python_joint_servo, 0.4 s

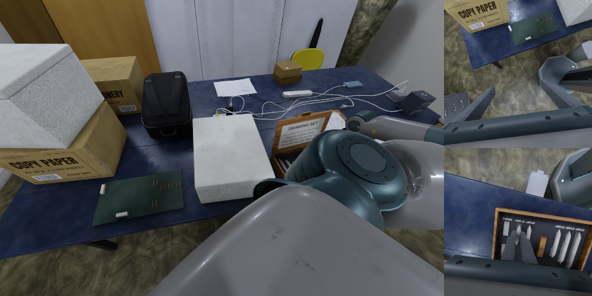R joints 95 136 -120 114 -105 67 10, 64 -685 808, 0 0 -100, 48 88 0, 12. L joints 107 94 -83 136 108 -90 -1, 373 414 1114, 21 -21 -95, -71 -70 0, 128. Torso joints 731. Base. Head -45 52. Camera 105 -53 1450, 44 -44 -78, -70 -71 0
right.servo_j([1.654, 2.377, -2.098, 1.982, -1.829, 1.169, 0.175])
right.gripper.move(0.012)
left.servo_j([1.876, 1.649, -1.450, 2.375, 1.877, -1.572, -0.020])
left.gripper.move(0.128)
torso.move(0.731)
base.move(0.000, 0.000, 0.000)
head.move(-0.779, 0.901)

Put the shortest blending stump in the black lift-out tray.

right.servo_j([1.671, 2.372, -2.131, 1.966, -1.843, 1.150, 0.183])
right.gripper.move(0.009)
left.servo_j([1.877, 1.648, -1.449, 2.375, 1.878, -1.573, -0.019])
head.move(-0.776, 0.899)
